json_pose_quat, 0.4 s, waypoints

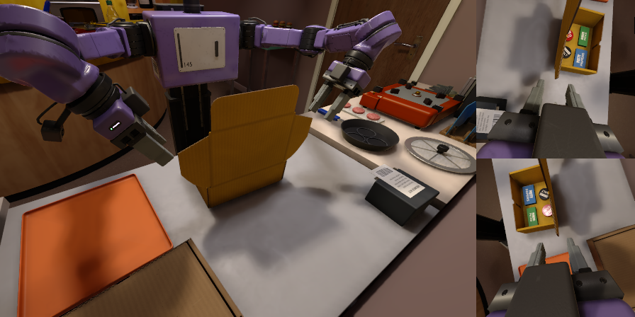R 624 -283 225, -2 52 -85, 100 -1 -3, 45. L 633 141 223, -3 -51 -86, -100 0 3, 45. Base. Camera 981 -323 467, -68 40 -62, 49 87 4
{"right": {"position": [0.624, -0.283, 0.225], "rotation": [0.201, -0.685, -0.676, -0.182], "gripper": 0.045}, "left": {"position": [0.633, 0.141, 0.223], "rotation": [0.199, 0.685, -0.679, 0.176], "gripper": 0.045}, "base": [0.000, 0.000, 0.000]}

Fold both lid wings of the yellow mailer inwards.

{"right": {"position": [0.627, -0.248, 0.200], "rotation": [0.203, -0.687, -0.675, -0.178]}, "left": {"position": [0.630, 0.104, 0.198], "rotation": [0.204, 0.685, -0.678, 0.173]}}
